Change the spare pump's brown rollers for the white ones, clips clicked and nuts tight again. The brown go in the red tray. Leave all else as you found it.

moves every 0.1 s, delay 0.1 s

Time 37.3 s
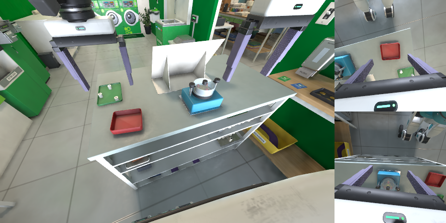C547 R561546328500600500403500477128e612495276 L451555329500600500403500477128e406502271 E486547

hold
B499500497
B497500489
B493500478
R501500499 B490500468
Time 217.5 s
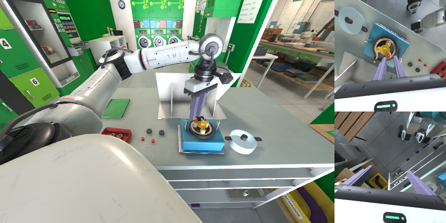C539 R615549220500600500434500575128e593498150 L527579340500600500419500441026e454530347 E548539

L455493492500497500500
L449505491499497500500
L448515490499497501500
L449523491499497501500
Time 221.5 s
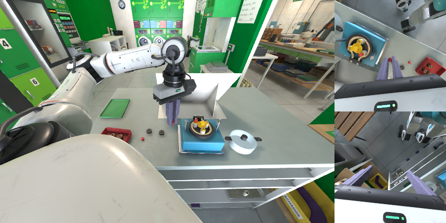C539 R615549220500600500434500575128e593498150 L509581332499600500414499448013e438532345 E548539

L548488498500507499500
L549494499500508499500
L546503499501509499500
L539511499501508499500
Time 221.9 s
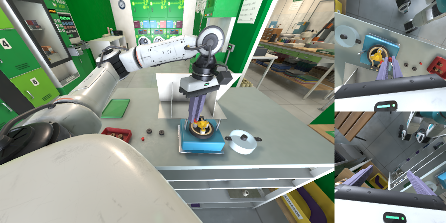C539 R615549220500600500434500575128e593498150 L530578331499600500409499459013e460529346 E548539

L526517499500507499500
L514520500500506499500
L506514501501504499500
L502507500
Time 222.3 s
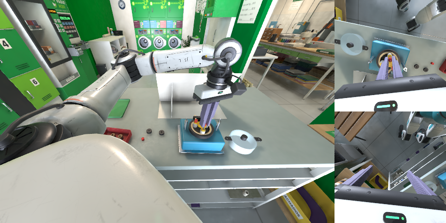C539 R615549220500600500434500575128e593498150 L538585330500600500405500467013e466532346 E548539

hold
L499501501
L499501501
hold
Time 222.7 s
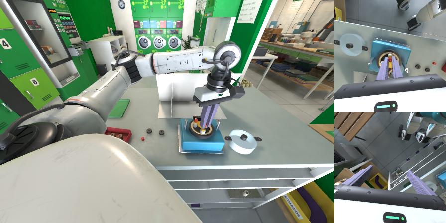C539 R615549220500600500434500575128e593498150 L538585330500600500405500468013e466532346 E548539

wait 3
L500501500
L500503500
L500505500
L500506500
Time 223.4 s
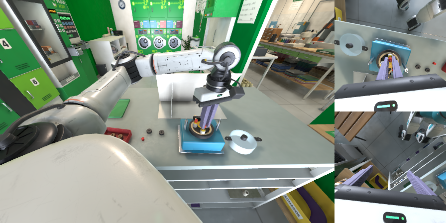C539 R615549220500600500434500575128e593498150 L538586330500600500405500468013e466533346 E548539

L500506500
L500506499
L500505500
L500505500
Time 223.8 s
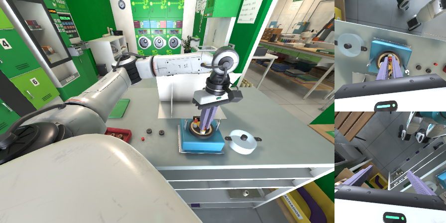C539 R615549220500600500434500575128e593498150 L538589330500600500405500468013e466534346 E548539

L500507500
L500509500
L500510500
hold
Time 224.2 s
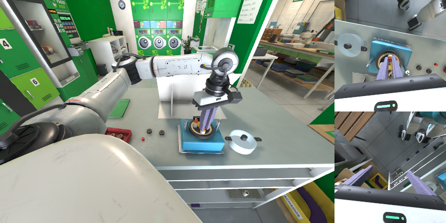C539 R615549220500600500434500575128e594498150 L538589331500600501405501468013e466534347 E548539

hold
L499505500
L499501500499500500513e499498500
Le498496500
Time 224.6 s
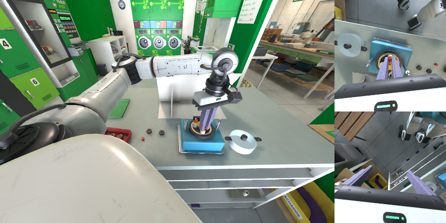C539 R615549220500600500434500575128e593498150 L538589330500600500405500468013e465534346 E548539

hold
L500500500
hold
L500500500
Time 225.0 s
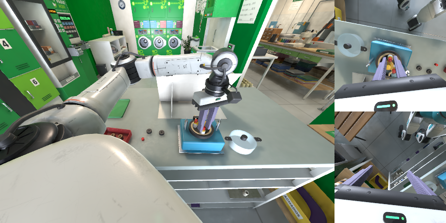C539 R615549220500600500434500575128e594498150 L538589330500600500405500468026e465533346 E548539

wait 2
L500498500
L499495500
L496485500500497500500
L491477501500493500500
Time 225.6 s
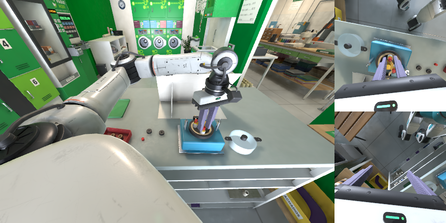C539 R615549220500600500434500575128e593498150 L538588330500600500406500467026e465532346 E548539

L480476502500490500500
L468480502500489501500
L458488503500489500500
L452497504500490500500
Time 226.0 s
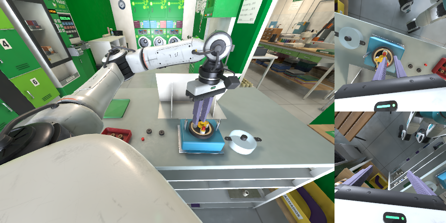C539 R615549220500600500434500575128e593498150 L527578331500600500412500453026e453530347 E548539

L450504504499491501500
L451508504499491501500
L452513503500491501500
L452516503500491501500
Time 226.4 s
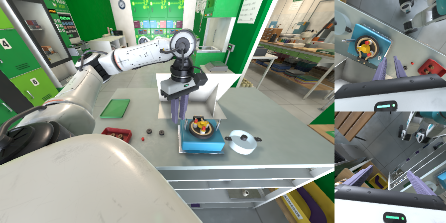C539 R615549220500600500434500575128e593498150 L505580333501600500419501441026e430534343 E548539

L453519504499492501500
L455522504500492501500
L457526503500491501500
L460528502500491500500
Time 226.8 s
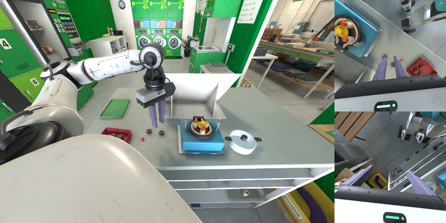C539 R615549220500600500434500575128e594498150 L485589335500600500428500431026e409538332 E548539

L465531503500491500500
L471534502500491501500
L481531501500491501500
L491525501500493500500e492502492
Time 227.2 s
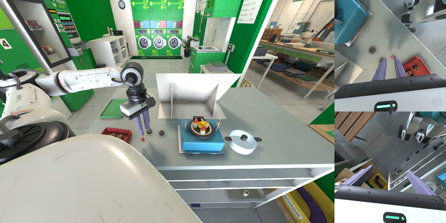C539 R615549220500600500434500575128e594498150 L471604336500600500438500421026e396539321 E548539

L497515501500496500500e497502498
L499506501e500501501
Le500500501
L500501500
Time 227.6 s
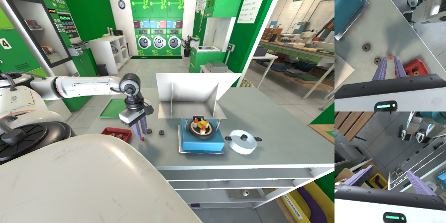C539 R615549220500600500434500575128e593498150 L469609336500600500443500418026e396539320 E548539

hold
hold
L500505499
L500511499
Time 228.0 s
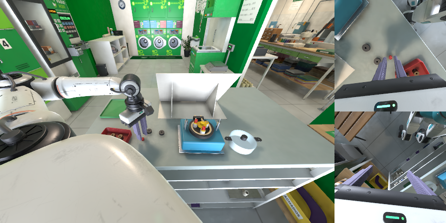C539 R615549220500600500434500575128e593498150 L469610336500600500443500418026e396539320 E548539

L500513500
L500511501500500500481
L500507500
L500503500
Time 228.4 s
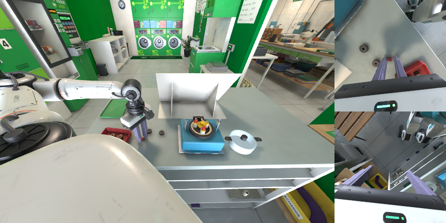C539 R615549220500600500434500575128e593498150 L469615336500600500443500418026e396539321 E548539

hold
hold
hold
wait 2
L500496500
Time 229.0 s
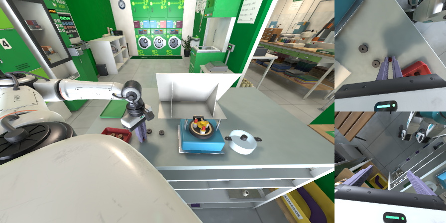C539 R615549220500600500434500575128e593498150 L469615336500600500443500418013e396539321 E548539

L500490500
L503478500500497500500
L508467501500493500500
L517460502500491500500
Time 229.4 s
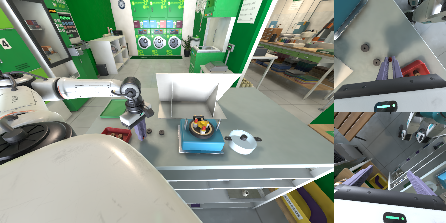C539 R615549220500600500434500575128e594498150 L470608336500600500445500416013e397539321 E548539

L526458502500490500500
L535462502500490501500
L541466503499490501500
L545471503499490500500e549491531
